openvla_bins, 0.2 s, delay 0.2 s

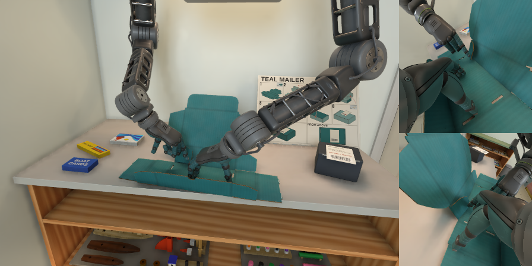R -99 71 767, -7 78 62, 97 19 -13, 72, tips 15 -12 123, 15 106 124, 6 44 74, -10 41 66. L 39 130 686, 5 83 55, 92 18 -35, 92, tips 15 7 125, 21 -100 126, 4 -102 125, -13 -101 121. Base. Camera 387, 2 -93 -36

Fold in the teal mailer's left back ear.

124 126 124 124 128 128 193 128 128 128 128 128 128 128 128 128 128 128 128 128 128 128 128 128 128 244 128 128 128 128 128 128 127 129 129 128 128 128 128 128 128
